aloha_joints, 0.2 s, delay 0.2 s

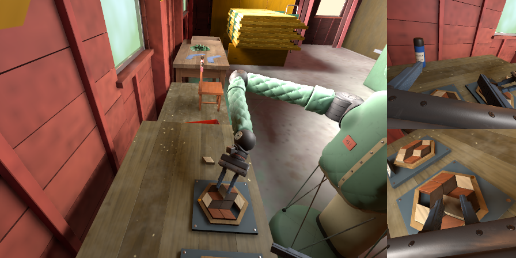R joints 94 35 -99 121 -130 39 51, 713 111 55, 45 67 -59, 83 -56 0, 34. L joints 4 69 16 126 -99 34 -5, 699 444 239, 85 -51 -11, -52 -84 -12, 110. Torso joints 518. Base. Camera 857 552 657, -4 -81 -59, -100 3 3
[0.072, 1.204, 0.277, 2.199, -1.725, 0.596, -0.094, 1.00, 1.644, 0.609, -1.725, 2.103, -2.268, 0.685, 0.889, 0.31, 0.518, 0.000, 0.000, 0.000]

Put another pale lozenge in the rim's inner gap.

[0.071, 1.204, 0.277, 2.199, -1.725, 0.596, -0.095, 1.00, 1.628, 0.609, -1.725, 2.102, -2.284, 0.685, 0.890, 0.27, 0.518, 0.000, 0.000, 0.000]
